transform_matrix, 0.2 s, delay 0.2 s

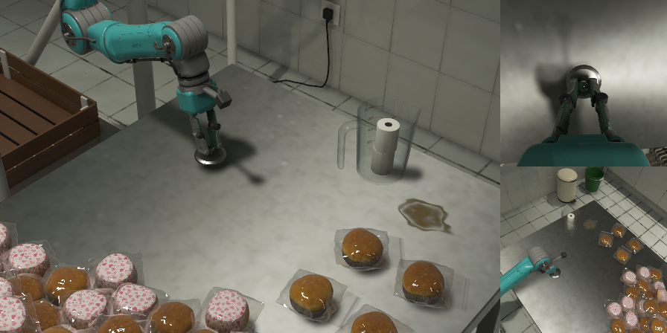R 884 -75 48, 27 -3 -96, -13 -99 0, 19. Camera 1850 -1048 1093, -51 59 -63, 75 66 0
matrix: 0.954 -0.126 0.273 0.884 -0.121 -0.992 -0.035 -0.075 0.275 0.000 -0.961 0.048; gripper: 0.019

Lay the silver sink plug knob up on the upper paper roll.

matrix: 0.969 -0.070 0.235 0.939 -0.070 -0.998 -0.009 -0.047 0.235 -0.008 -0.972 0.106; gripper: 0.009
